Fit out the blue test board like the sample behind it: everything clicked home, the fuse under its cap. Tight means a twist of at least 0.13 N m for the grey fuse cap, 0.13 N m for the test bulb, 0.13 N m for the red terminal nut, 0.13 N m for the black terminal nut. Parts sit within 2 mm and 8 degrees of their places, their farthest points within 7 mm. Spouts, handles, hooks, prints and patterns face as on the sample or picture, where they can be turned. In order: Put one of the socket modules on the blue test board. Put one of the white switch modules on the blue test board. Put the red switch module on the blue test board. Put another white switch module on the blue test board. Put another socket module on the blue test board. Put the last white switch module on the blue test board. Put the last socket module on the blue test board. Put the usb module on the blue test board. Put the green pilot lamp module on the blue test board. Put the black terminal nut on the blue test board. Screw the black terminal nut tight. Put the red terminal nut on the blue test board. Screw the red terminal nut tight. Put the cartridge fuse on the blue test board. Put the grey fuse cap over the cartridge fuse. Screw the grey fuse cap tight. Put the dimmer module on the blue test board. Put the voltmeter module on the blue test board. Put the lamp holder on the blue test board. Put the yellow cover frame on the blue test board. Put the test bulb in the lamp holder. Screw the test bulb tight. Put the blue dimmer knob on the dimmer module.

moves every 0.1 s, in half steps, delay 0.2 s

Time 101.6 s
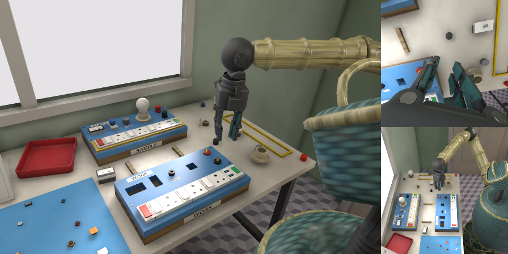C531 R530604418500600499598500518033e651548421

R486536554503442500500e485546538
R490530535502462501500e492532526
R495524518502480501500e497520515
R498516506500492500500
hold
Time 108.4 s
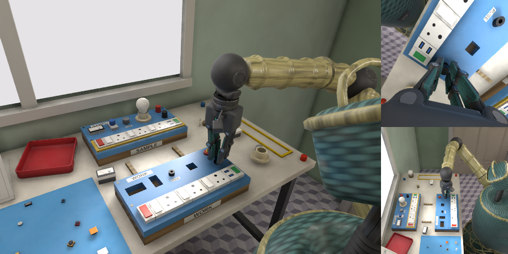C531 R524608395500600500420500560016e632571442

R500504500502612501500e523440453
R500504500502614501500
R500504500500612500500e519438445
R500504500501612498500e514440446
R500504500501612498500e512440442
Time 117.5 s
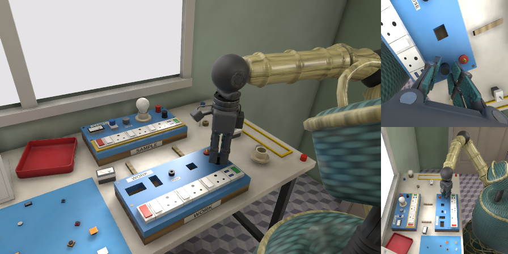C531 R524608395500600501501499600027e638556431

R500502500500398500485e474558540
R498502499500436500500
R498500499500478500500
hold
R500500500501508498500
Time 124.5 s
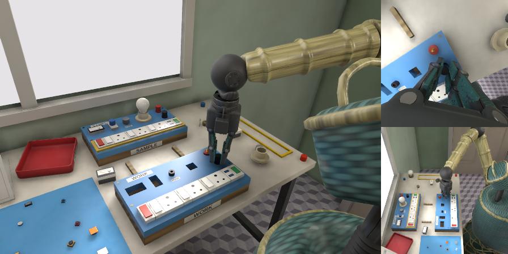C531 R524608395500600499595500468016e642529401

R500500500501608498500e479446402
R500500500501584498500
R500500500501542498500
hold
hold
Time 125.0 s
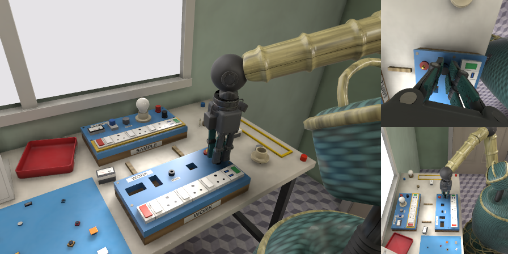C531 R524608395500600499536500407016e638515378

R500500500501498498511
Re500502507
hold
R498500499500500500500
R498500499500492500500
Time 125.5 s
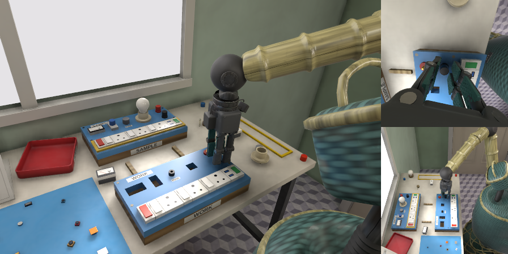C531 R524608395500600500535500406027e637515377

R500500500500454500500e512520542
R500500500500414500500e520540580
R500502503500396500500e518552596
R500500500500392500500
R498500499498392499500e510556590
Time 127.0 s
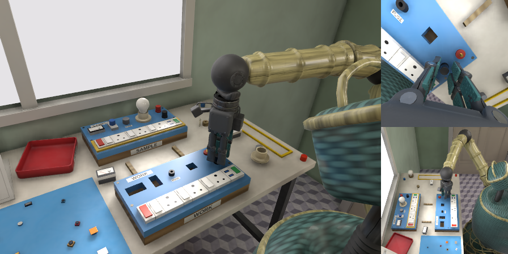C531 R524608395500600500531500595027e640551427

R500502500500392497500
R498500499498392499500e474560543
R498500499500398500486e474560540
R500502500500436500500
R500500497
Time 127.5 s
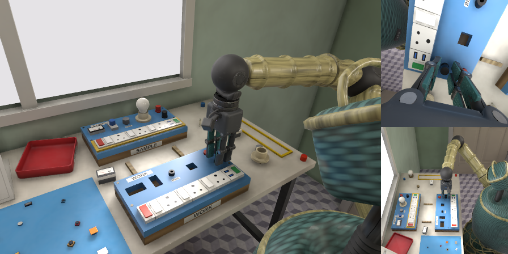C531 R524608395500600500436500577027e634567440

hold
R498500499500508500500
R498500499500546500496e509474484
R498500499500586500500
R498500499500606500500e523440457
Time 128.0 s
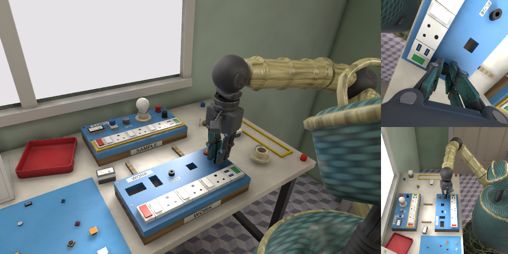C531 R524608395499600500427499568016e633571442

R498500499500610500500e521442456
R498500499500610500500e519442452
R498500499500608500500
R498500499500608500500e516440445
R498500499500608500500e512442448
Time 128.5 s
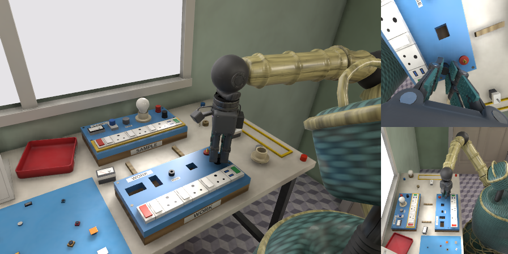C531 R524608395500600500516500599016e638556432

R497500500500608500500e512442442
R497500500500610500500e511440436
R499500502500610500500e508442433
R499500502502608501500e504442429
R499500502502608501500e501442425
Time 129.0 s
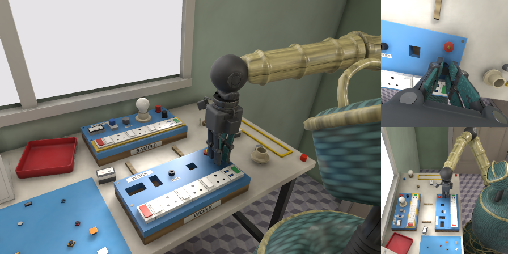C531 R524608395500600500593500538016e642540416

R499500502502608501500e496442419
R500500500503608500500e492442414
R500500500501608498500
R500500500501608498500e483446402
R500500500503602500500e480454407
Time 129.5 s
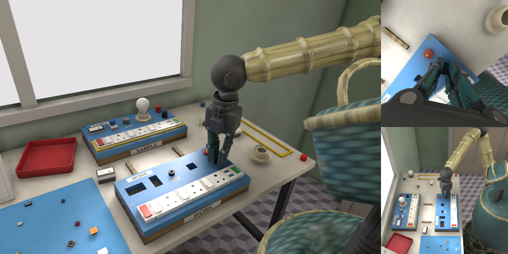C531 R523608395500600499581500442016e641525396

R500500500501564498500
R500500500501522498500
hold
hold
R500500500500500500511
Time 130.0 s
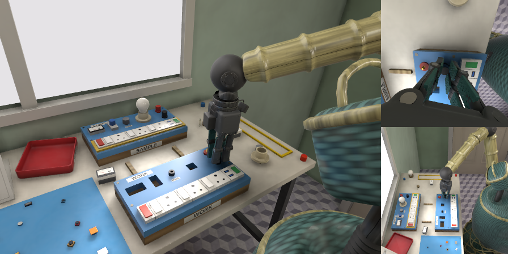C531 R523608395500600499535500406016e638515378

hold
hold
hold
R500500500501474498500
R498500499501432498500e512530562
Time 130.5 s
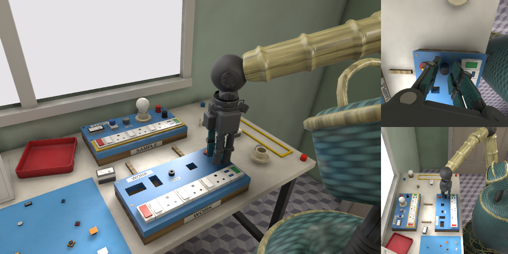C531 R523608395500600499534499406027e638515378

R499500502500402500500
R500502503499392502500e518554596
R501500498500392500500e512558594
R500500500498392499500
R500500500498392499500e501558582
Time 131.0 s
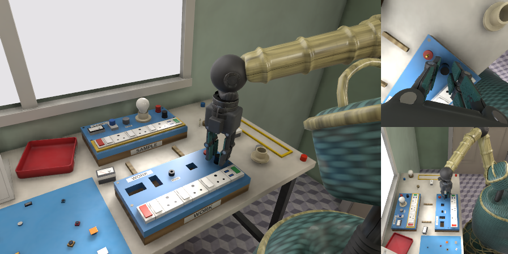C531 R523608395500600500589500454027e641524394

R498500499500390500500e498560579
R500502500500392500500e494560574
R500500500498392499500
R500500500498392499500e488560562
R498502499500392500500e486564561
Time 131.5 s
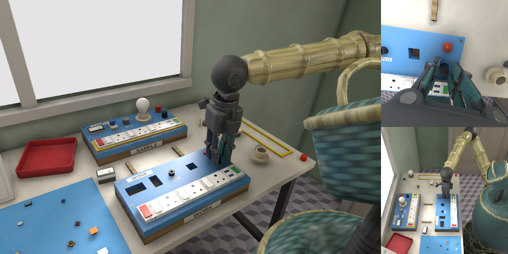C531 R524608395500600500586500551027e642540416

R500502500500392500500e484562557
R501500498500392500500e480560552
R498500499500392497500
R500500500500392497500e477560547
R500500500500392500500
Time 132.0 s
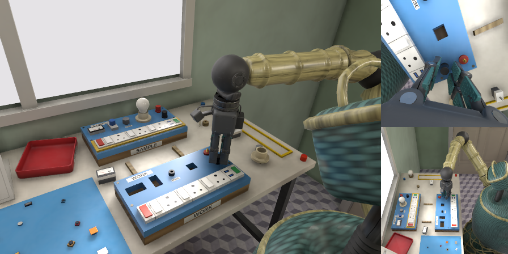C531 R524608395500600500501500600027e639556431

R500502500500392500500e474564543
R498500499500416500485
R498502499498458499500
hold
hold
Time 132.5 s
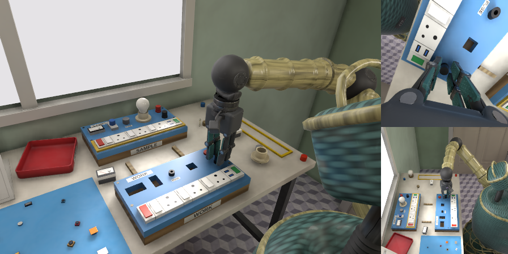C531 R524608395499600500424500565017e633571442

R500500500501526498500e503486492
R500500500500568500500
R498500499500598500500e524444463
R498500499500608500500e522440459
R500500500500610500500e522440455
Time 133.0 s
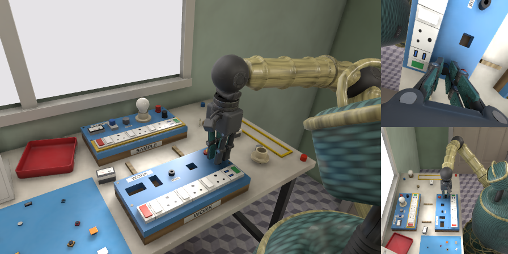C531 R524608395499600500447500585016e634568440

R498500499500612500500e520438451
R498500499500610500500e518438447
R498500499500608500500e515440444
R498500499500608500500e513440443
R498500499500610500500e509440438
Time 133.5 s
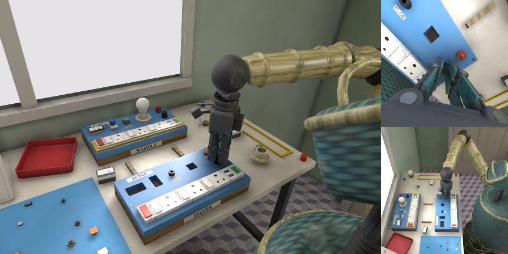C531 R524608395500600500545500590016e639552428

R498500499500608500500e507440434
R498500499500608500500e504442432
R498500499500608500500e502442428
R498500499500608500500e498444423
R498500499501608498500e493444419
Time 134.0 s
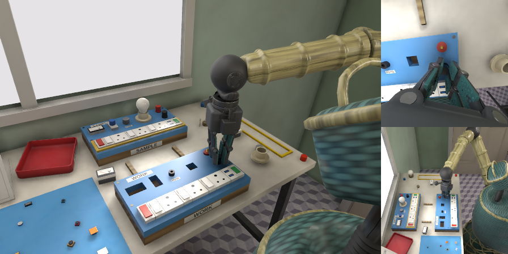C531 R524608395500600499600500509016e642536411

R498500499501608498500e490444414
R498500499501608498500e486444409
R498500499501608498500e480446403
R498500499501584498500
R498500499501542498500
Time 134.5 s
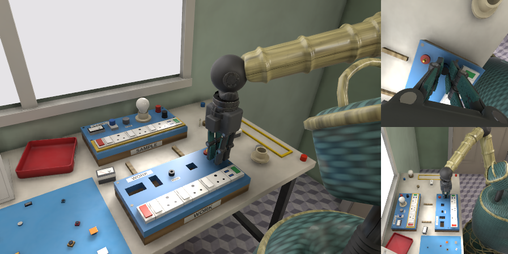C531 R524608395500600499560500420016e640521389

hold
hold
R498500499500498500511
hold
hold
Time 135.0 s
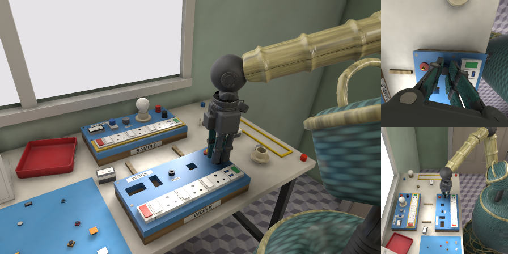C531 R523608395500600500534500406016e638515378

hold
R500500500501492498500e502506514
R500500500500454500500e510522549
R500500503500414500500e518540582
R502500501500396500500e518552593
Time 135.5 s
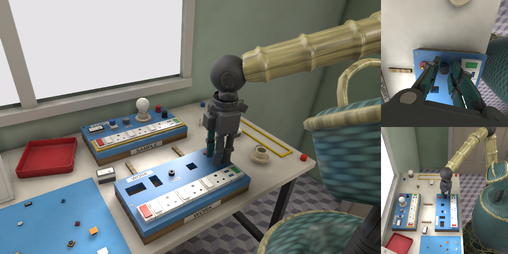C531 R523608394500600500541500409027e638516379

R500500500500392500500
R500500500498392499500e507558588
R500500500498392499500e502560587
R499502502500390500500e500560580
R498502499500392500500e495558573
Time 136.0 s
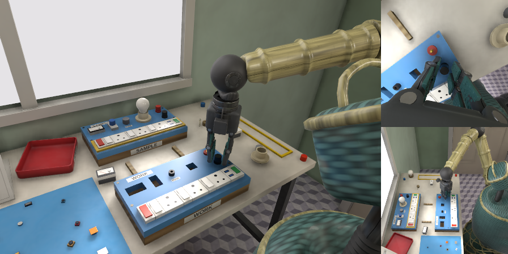C531 R524608395500600500598500483027e642529401

R498500499498392499500e492560570
R500500500498392499500e490560566
R501500498500392500500e489560561
R501502498500392500500
R500502500500392497500e482560553
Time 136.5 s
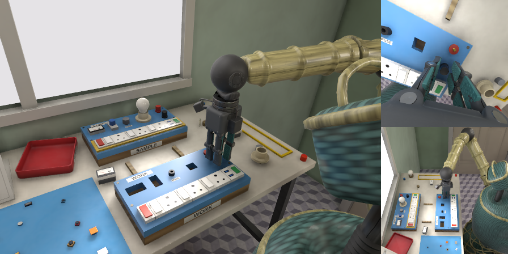C531 R524608395500600500566500575027e641545421

R498500499500392497500e478562553
R497500500500392500500e477562550
R500500500500392500500
R500502500500392500500e474560543
R498502499498398499482
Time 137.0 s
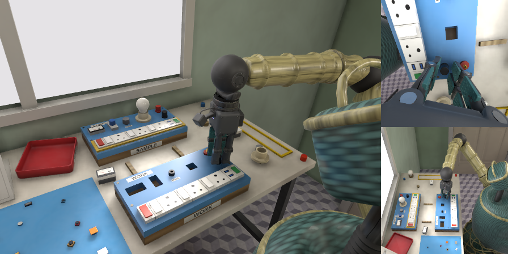C531 R524608395499600500471499596027e636561436

R500502500500436497500e481538523
R501500498501478498500
hold
hold
R500498500500500500493
